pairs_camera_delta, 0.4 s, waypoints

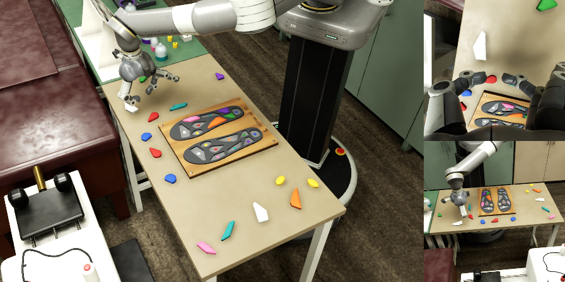R -230 -149 1433, 6 66 75, 69 -57 44, 29, tips 0 -27 158, 30 123 159, 0 25 160, -30 125 157. Base. Camera 986, -1 -69 -72

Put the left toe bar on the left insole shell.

position x=-48 y=+11 z=+15 rotation rx=-0.3 ry=-4.6 rz=-3.9 grip=-1 thumb thumb_x=+0 thumb_y=+0 thumb_z=+0 index index_x=+0 index_y=+2 index_z=-2 middle middle_x=+0 middle_y=+0 middle_z=+0 ring ring_x=+0 ring_y=+1 ring_z=+0 | base forward=+0 left=+0 turn_left=+0.0
